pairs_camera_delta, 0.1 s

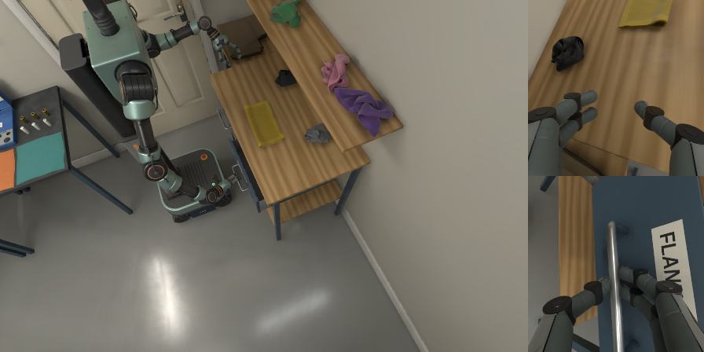R -146 13 1640, 55 -39 74, 50 -56 -66, 3, tips 0 -13 145, 12 10 147, -12 6 147. L -168 -650 1699, 60 64 47, -77 63 12, 44, tips 0 31 145, 12 -30 147, -12 -30 146. Base. Camera 2148, -6 -44 -90

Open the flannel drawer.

R: position x=-31 y=+11 z=-4 rotation rx=-0.2 ry=-0.4 rz=-0.2 grip=-3 thumb thumb_x=+0 thumb_y=+19 thumb_z=-11 index index_x=+0 index_y=-19 index_z=-9 middle middle_x=+0 middle_y=-15 middle_z=-8 | L: position x=-1 y=+0 z=+0 rotation rx=+0.0 ry=+0.1 rz=-0.1 grip=+1 thumb thumb_x=+0 thumb_y=+0 thumb_z=+0 index index_x=+0 index_y=+0 index_z=+0 middle middle_x=+0 middle_y=+0 middle_z=+0 | base forward=+0 left=+0 turn_left=+0.0
